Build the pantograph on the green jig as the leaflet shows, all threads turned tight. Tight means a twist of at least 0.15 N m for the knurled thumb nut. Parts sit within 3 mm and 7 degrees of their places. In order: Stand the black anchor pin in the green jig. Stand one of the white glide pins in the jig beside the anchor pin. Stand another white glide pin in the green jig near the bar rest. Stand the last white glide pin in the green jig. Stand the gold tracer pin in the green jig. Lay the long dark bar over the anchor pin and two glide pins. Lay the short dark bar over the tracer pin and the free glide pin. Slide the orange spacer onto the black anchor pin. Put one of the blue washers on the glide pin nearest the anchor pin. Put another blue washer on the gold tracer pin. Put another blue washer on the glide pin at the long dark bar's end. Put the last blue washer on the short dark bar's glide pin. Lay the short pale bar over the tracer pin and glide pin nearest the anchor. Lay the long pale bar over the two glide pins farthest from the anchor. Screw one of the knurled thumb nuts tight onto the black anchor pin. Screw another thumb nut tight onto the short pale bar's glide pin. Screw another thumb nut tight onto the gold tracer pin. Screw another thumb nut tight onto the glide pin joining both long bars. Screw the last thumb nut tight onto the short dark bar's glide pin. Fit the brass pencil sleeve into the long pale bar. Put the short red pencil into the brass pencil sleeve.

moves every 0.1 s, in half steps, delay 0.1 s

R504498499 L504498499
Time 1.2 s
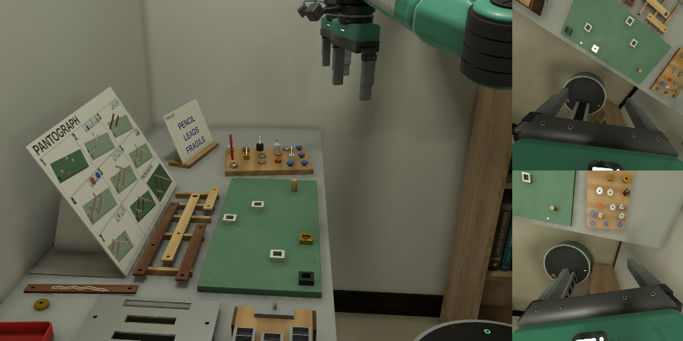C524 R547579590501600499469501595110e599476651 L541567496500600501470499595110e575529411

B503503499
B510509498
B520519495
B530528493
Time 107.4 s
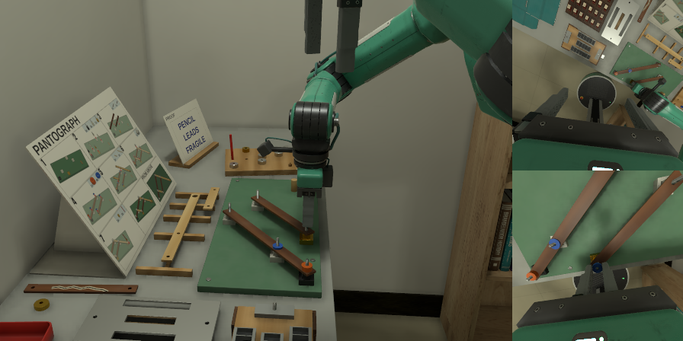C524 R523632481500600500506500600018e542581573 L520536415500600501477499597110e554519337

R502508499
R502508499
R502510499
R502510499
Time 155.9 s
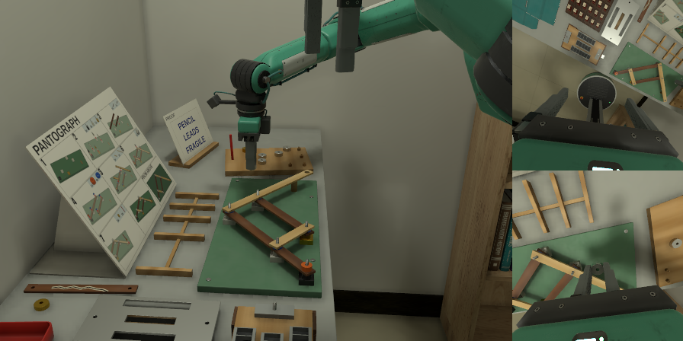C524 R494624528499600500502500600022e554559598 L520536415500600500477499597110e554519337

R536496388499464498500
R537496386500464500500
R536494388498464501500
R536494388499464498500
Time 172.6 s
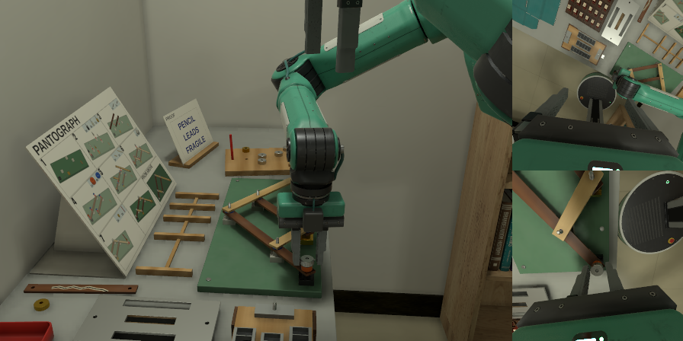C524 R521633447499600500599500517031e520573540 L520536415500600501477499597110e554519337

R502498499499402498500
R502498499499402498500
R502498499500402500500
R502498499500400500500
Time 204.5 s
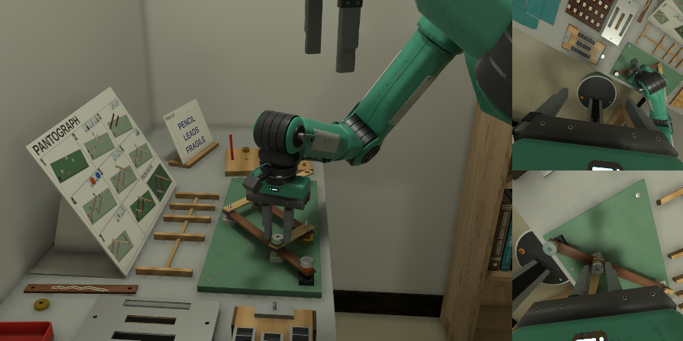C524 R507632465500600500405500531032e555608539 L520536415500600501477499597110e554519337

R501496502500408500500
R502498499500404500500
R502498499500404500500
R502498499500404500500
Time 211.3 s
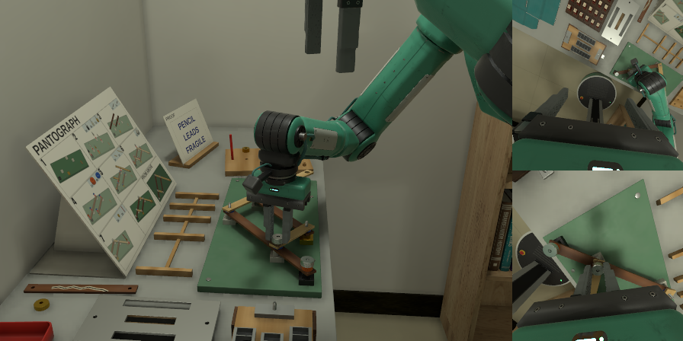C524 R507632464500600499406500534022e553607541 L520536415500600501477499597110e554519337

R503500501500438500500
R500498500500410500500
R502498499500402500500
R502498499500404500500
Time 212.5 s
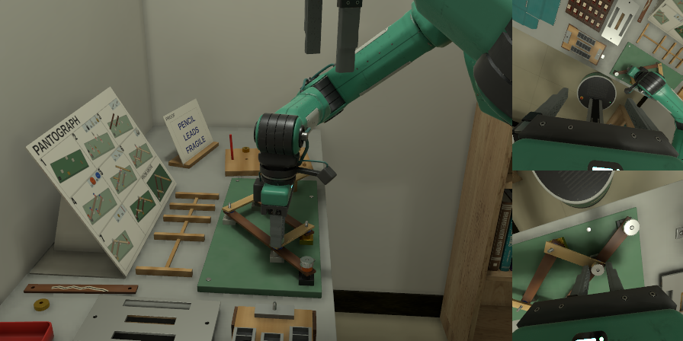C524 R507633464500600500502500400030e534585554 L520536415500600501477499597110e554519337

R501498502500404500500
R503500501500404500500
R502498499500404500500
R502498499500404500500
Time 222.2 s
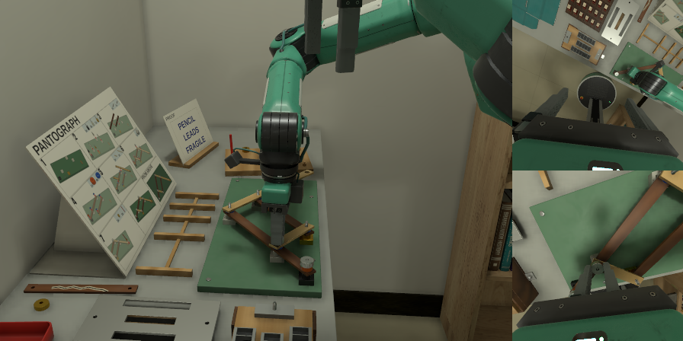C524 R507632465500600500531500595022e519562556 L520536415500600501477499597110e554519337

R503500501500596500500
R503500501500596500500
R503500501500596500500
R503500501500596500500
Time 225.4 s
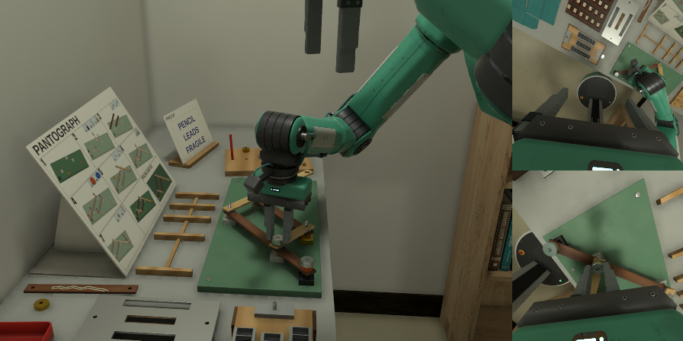C524 R507632465500600500404500529032e549603545 L520536415500600501477499597110e554519337

R500496500498406501500
R502496499500404500500
R502498499500404500500
R502498499500404500500
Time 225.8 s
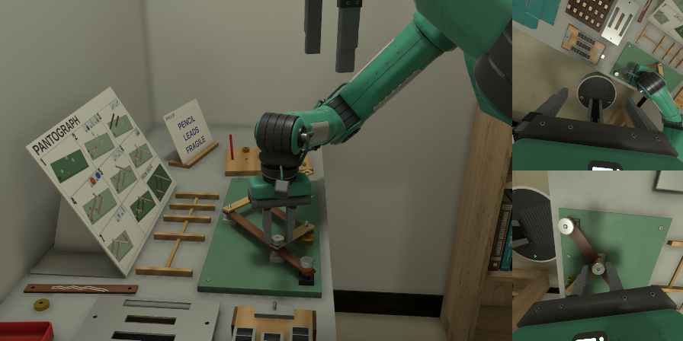C524 R507633465499600500407499463030e542596550 L520536415500600501477499597110e554519337

R500498500499404498500
R501498502500404500500
R503498501500406500500
R502496499500404500500
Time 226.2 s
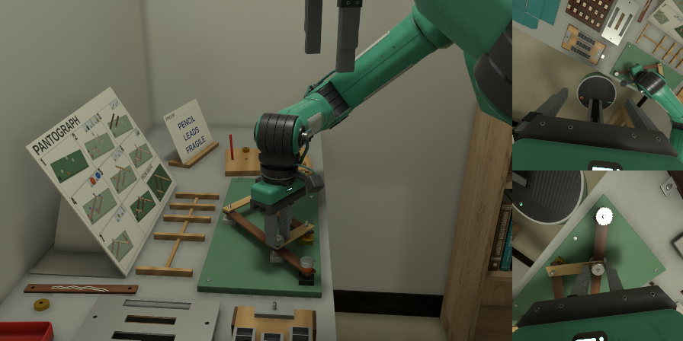C524 R507633465499600500445500416030e537590553 L520536415500600501477499597110e554519337

R502496499500404500500
R500498500500404500500
R502498499500404500500
R502498499500406500500
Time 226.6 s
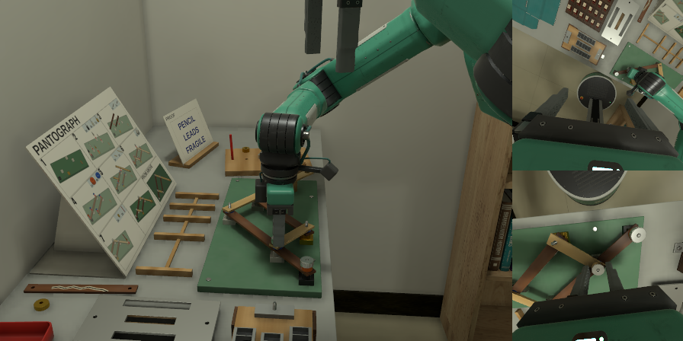C524 R507633465499600500511500401030e532583555 L520536415500600501477499597110e554519337

R502498499499406498500
R501498502500406500500
R501498502500404500500
R502498499500404500500
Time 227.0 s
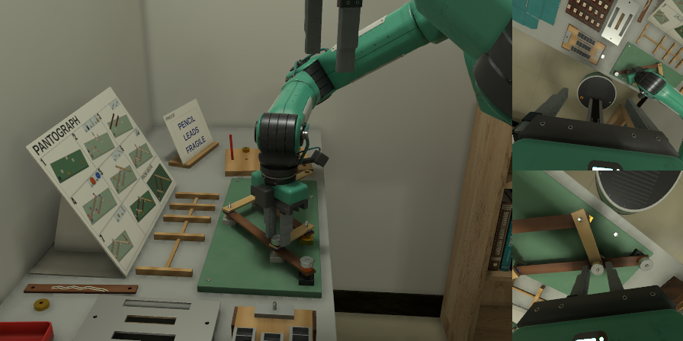C524 R507633465499600500577500437030e527575557 L520536415500600501477499597110e554519337

R502498499500404500500
R502498499500406500500
R502498499500406500500
R502498499500406500500
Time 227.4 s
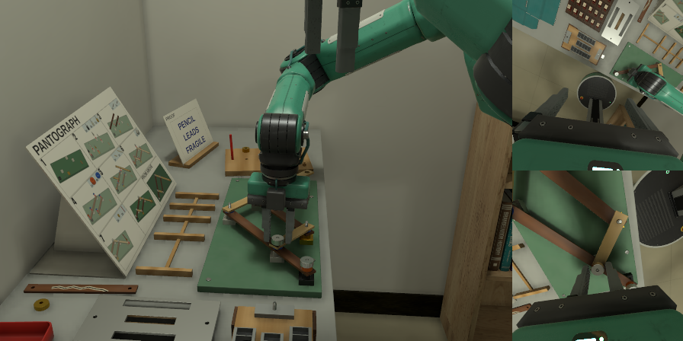C524 R507633465499600500600501501030e524569557 L520536415500600501477499597110e554519337

R502498499500404500500
R502498499500404500500
R503498501502404499500
R500498500500404500500
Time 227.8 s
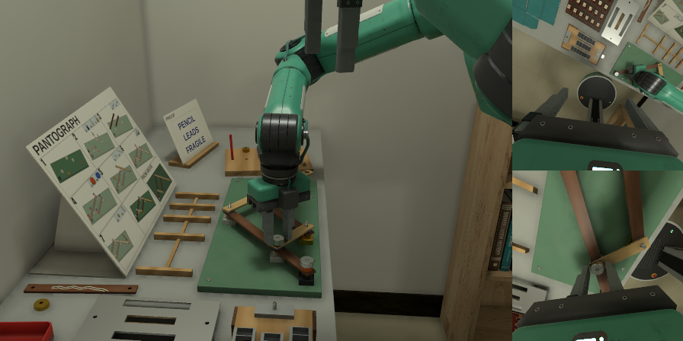C524 R507633465500600500582501558030e522566557 L520536415500600501477499597110e554519337

R502498499500404500500
R502498499500406500500
R502498499500406500500
R502498499500418500500
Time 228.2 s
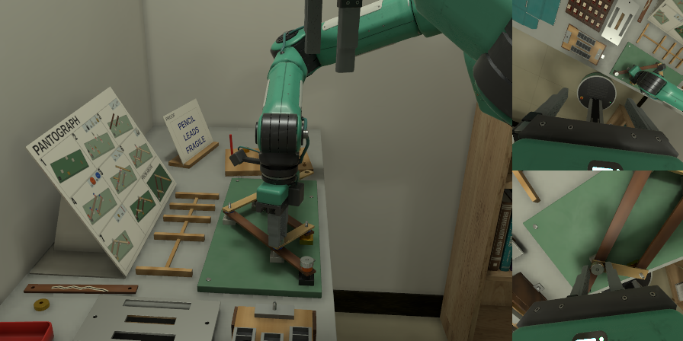C524 R507633465500600500518500598030e518559556 L520536415500600501477499597110e554519337

R502498499500454500500
hold
hold
R503498501501502502485
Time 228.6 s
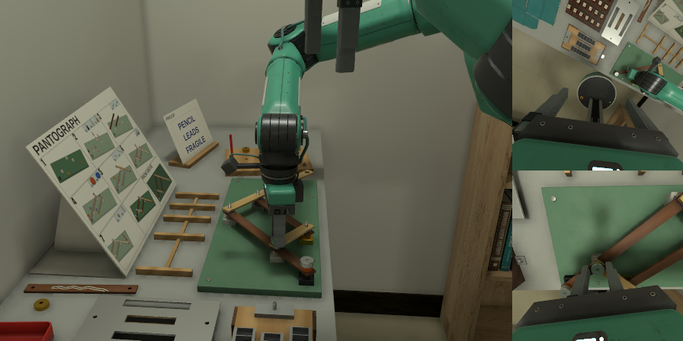C524 R507633465500600500489500599030e518558556 L520536415500600501477499597110e554519337

R503498501500530500500
R503498501500568500500
R502498499500592500500
R502498499500596500500
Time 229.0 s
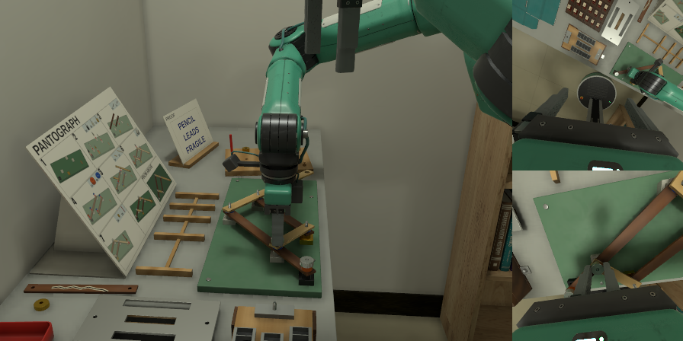C524 R507633465500600500512500599023e518560556 L520536415500600501477499597110e554519337

R503498501500596500500
R503498501500596500500
R503498501500594500500
R503498501500594500500
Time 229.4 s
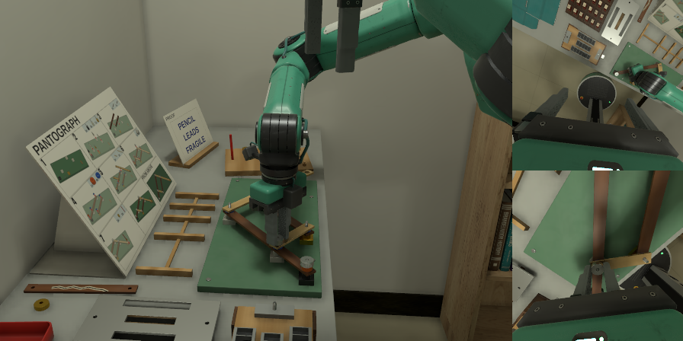C524 R507633465500600500573500569023e521565557 L520536415500600501477499597110e554519337

R503500501500596500500
R503500501500596500500
R503498501500596500500
R503498501500594500500
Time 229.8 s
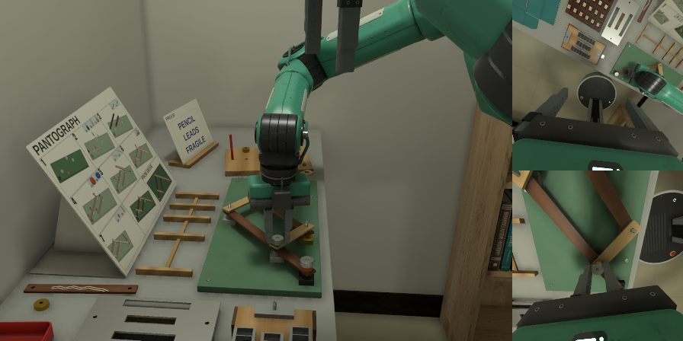C524 R507633465500600500600500498023e525572557 L520536415500600501477499597110e554519337

R502500499500596500500
R502500499500596500500
R503498501500596500500
R503498501500594500500
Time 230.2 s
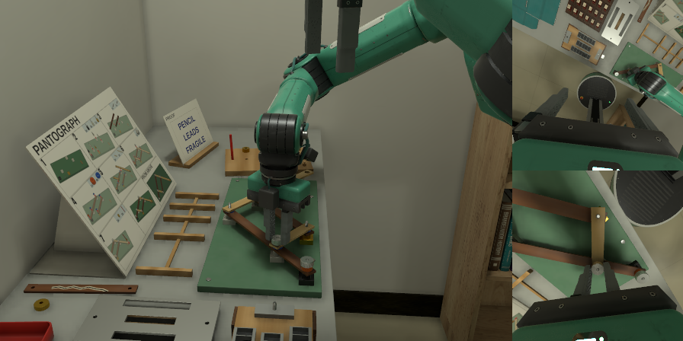C524 R507633465500600499576500435023e529577556 L520536415500600501477499597110e554519337

R502500499500594500500
R503500501503596501500
R503498501501596502500
R503500501500596500500
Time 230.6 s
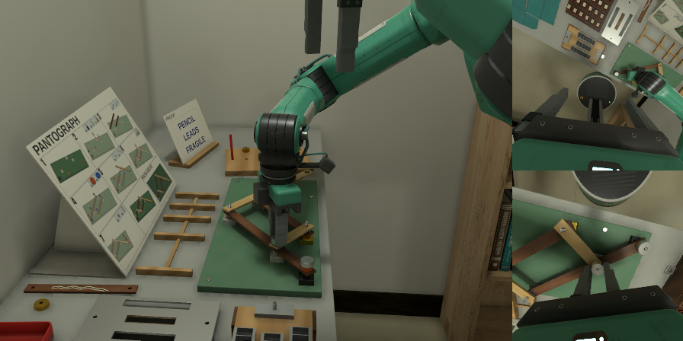C524 R507633465500600500517500401023e533584555 L520536415500600501477499597110e554519337

R503500501500596500500
R503500501502596499500
R503500501502594499500
R504500501500594500500
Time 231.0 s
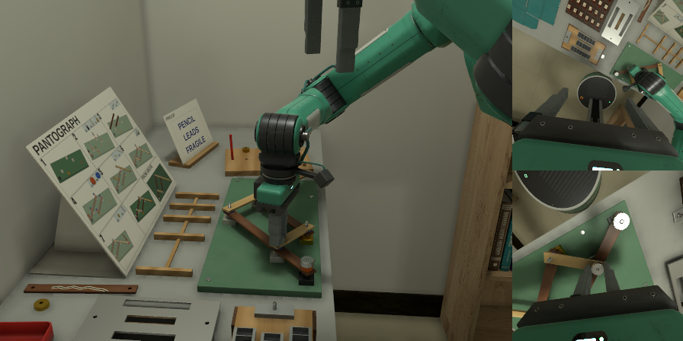C524 R507633465500600500450499414023e538591553 L520536415500600501477499597110e554519337

R504500501500594500500
R504500501500596500500
R504500501502596499500
R504500501500596500500
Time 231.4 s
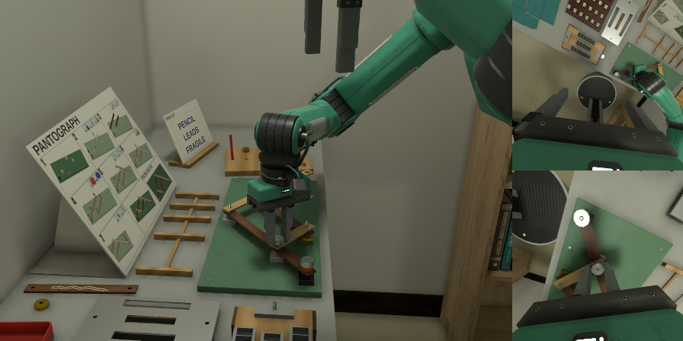C524 R507633465499600499410499457023e542596550 L520536415500600501477499597110e554519337

R504500499500594500500
R504500499500590500500
R504500501499560498500
R504500501499524498500
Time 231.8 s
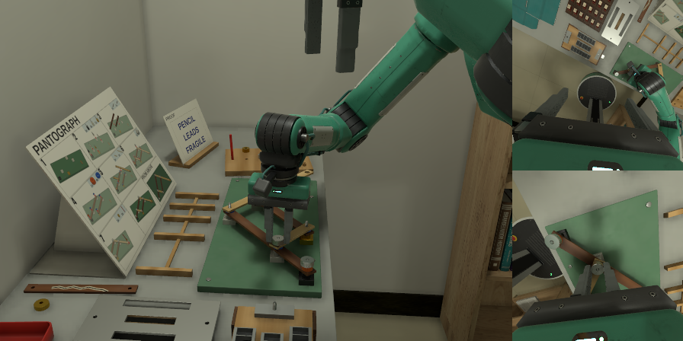C524 R507633465499600500403499524023e549603545 L520536415500600501477499597110e554519337

hold
hold
R504500501500494500510
R502500499500462500508
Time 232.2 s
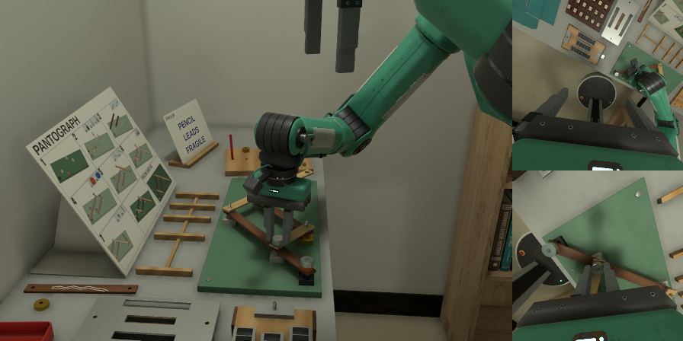C524 R507633465500600500406500535023e551605544 L520536415500600501477499597110e554519337

R502498499500426500500
R500496500500406500500
R500496500500402500500
R500498500500402500500
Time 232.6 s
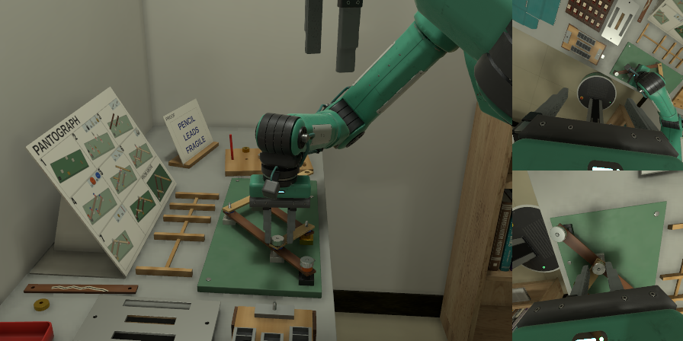C524 R507633465499600500400499492031e546600548 L520536415500600501477499597110e554519337

R503498501500402500500
R502498499500402500500
R500496500500402500500
R502496499501402497500
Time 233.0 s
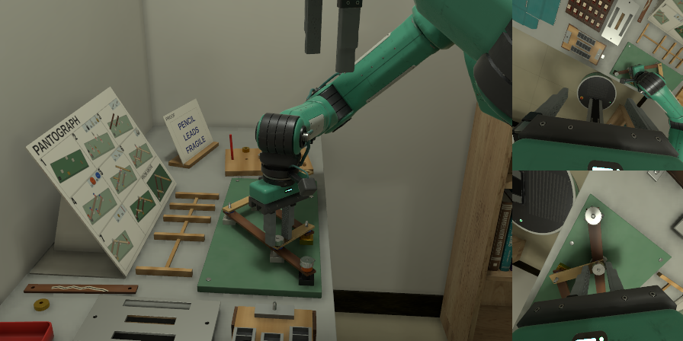C524 R507633465499600500437499422031e537590553 L520536415500600501477499597110e554519337

R503498501502402499500
R502498499500402500500
R502498499500402500500
R502496499499400498500
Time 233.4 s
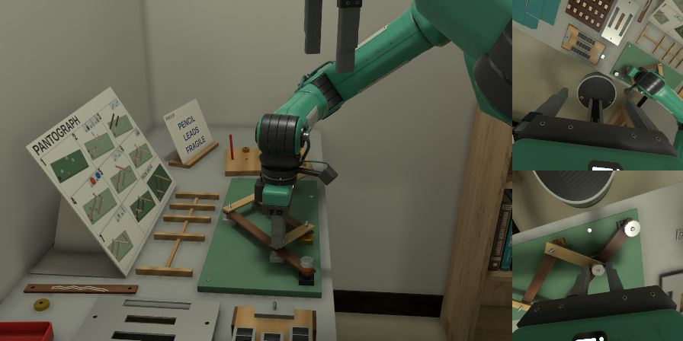C524 R507633465499600500494500400031e533584555 L520536415500600501477499597110e554519337

R502498499499400498500
R500498500500402500500
R501498502500402500500
R503496501500402500500
